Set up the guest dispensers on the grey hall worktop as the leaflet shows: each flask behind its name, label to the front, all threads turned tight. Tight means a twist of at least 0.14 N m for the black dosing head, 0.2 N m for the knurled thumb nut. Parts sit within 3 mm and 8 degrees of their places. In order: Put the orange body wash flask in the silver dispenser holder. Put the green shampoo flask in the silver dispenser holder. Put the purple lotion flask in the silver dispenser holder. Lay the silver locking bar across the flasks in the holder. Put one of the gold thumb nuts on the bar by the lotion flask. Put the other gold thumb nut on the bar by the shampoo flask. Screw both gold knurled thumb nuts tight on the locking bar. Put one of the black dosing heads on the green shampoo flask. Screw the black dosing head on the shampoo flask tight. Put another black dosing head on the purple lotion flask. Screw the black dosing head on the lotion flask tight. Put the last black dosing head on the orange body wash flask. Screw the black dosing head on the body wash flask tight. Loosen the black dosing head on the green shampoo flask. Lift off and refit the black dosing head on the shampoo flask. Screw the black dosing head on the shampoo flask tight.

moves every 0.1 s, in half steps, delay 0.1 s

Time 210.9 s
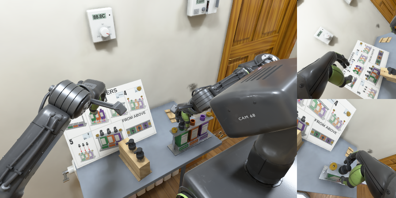C535 R531642401501600500453501588043t515518624i523576625m506576625r490541561l478540555e616586409 L452589370478590538485535408031t515476624i524430625m506430625r490460566l479461560e425587270

R502496500500406504500r500500502
R502496500500412504500r500500502l501500502
R502496500500418502500
R502496502500420502500r500500501e521516494
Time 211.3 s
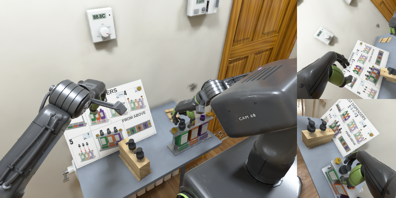C535 R532643401501600500407501537043t515518624i523576625m506576625r490541564l478539558e630591406 L452589370478590538485535408031t515476624i524430625m506430625r490460566l479461560e425588270

R500496502500420504500r500499501l500499501
R500498502500420502500e491532509
R500500502500420502500m500499500e476544516
R500502500500414502500t500511500i500489500m500488500
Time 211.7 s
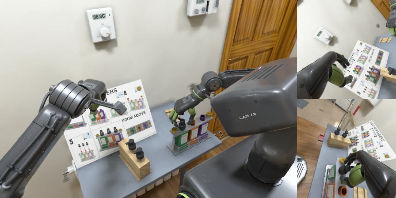C535 R531643402501600500403501478043t515518624i523576625m506576625r490540566l478539560e628597408 L452590370478590538485535408031t515476624i524430625m506430625r490460566l479461560e425588270

R502504500500406500500
R500508498500416500500t500504500i500496500m500497500
R500512498500440500500t500503499i500499499m500500499r500500499l501501499
R504510498502476500500t501513496i499495498m500496497r500500497l501501498
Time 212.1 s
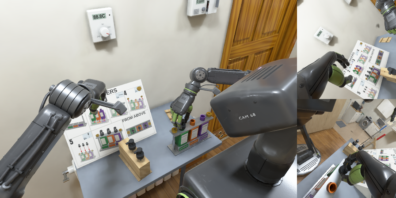C535 R531644402500600499434500425029t515525624i524569625m506568625r490540566l478539560e617603412 L452590370478590538485535408031t515476624i524430625m506430625r490460566l479461560e425587270

R506504499502514500500t502522493i499490497m500491496l501501497
R506502499500552500500m500492497r500500497
R504500496500580498500t503521494i499489498m500490498r500500497l501500498e560480482
R504500496500592498500i498488497m500490497l500500498
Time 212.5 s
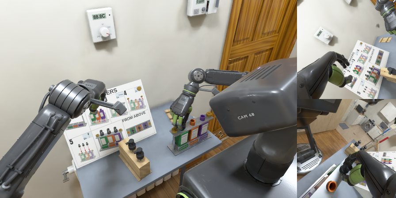C535 R531645402500600500421500439024t514529623i524568624m506567624r490540562l479540556e624601409 L452589370478590538485535408031t515476624i524430625m506430625r490460566l479461560e425587269

R504502496500590500500t505521494r500500497l500500498
R502502496500584500500l500500498
R503502494500582500500t505521493r500501497l500501498
R503502494500582500500
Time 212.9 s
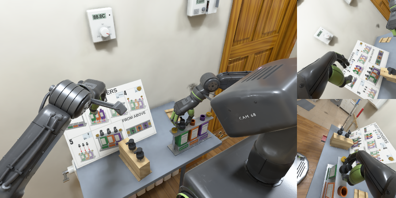C535 R531645402501600500400501500023t514528623i524567625m506566624r490540559l479540554e631596406 L452589370478590538485535408031t515476624i524430625m506430625r490460566l479461560e425587269

R503502494500584500500r500501498l500501498
R501504494500586498500
R501504494500590498500
R501504494500596498500t505521493r500501499l500501499
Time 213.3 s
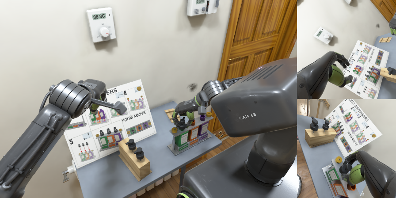C535 R532645402500600500420501560023t514529623i524568625m506566624r490541557l478541552e623593409 L452589370478590538485535408031t515476624i524430625m506430625r490460566l479461560e425587270

R500504496500600498500
R498504496500600498500
R498504496500600498500e383458501
R498504496500602498500e387418481
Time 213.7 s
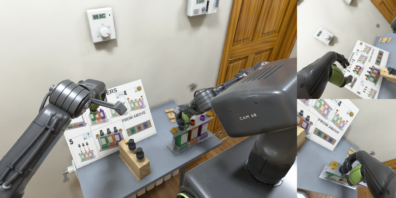C535 R531645401500600499482501598023t514528623i524567625m506566624r490542556l478542551e601588412 L452589370478590538485535408031t515476624i524430625m506430625r490460566l479461560e425587270

R498504498502592498500t503512497i499494499m500495499r500501500e404414471
R500502498502568498500t500501500i500499500m500499500r500501500e433432470
R500500500500534500500t500498500i500502500m500502500r500499500e464446473
R502496500500494500500t501496500i500504500m500504500r500499500e499464484
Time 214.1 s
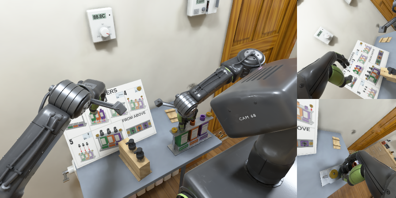C535 R531645401501600500538500592026t513527624i524568625m506567624r490543556l478542551e587572406 L452589370478590538485535408031t515476624i524430625m506430625r490460566l479461560e425587270

R502490500500458502500t502492500i500508500m500507500r500499502l500499501e533480495
R504488500500426502500t502492500m500508500r500500504l501498504e568494504
R506490499500406502500t501495501i500503501m500505501r500499503l501498506e595518511
R506492499500400502500r500499506l500500504e608532510
